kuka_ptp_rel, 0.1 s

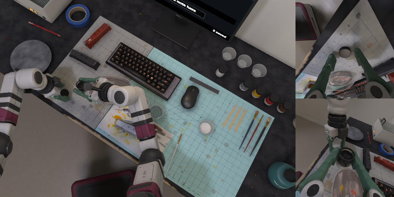R joints 21 15 84 -114 65 -58, 529 -73 138, 49 74 -45, 84 -55 1, 29. L joints 58 1 29 -159 78 114, 563 24 32, 5 -22 -97, 97 23 0, 52. Torso joints 730. Camera 176 -234 1015, 28 -8 -96, -21 -98 2

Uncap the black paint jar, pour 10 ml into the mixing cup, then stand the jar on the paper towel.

R: PTP_REL {A1 -3.12, A2 2.74, A3 2.31, A4 3.25, A5 -2.06, A6 -0.20}
R: GRIP(0.0)
L: PTP_REL {A1 -0.49, A2 0.36, A3 3.50, A4 0.06, A5 2.98, A6 0.71}
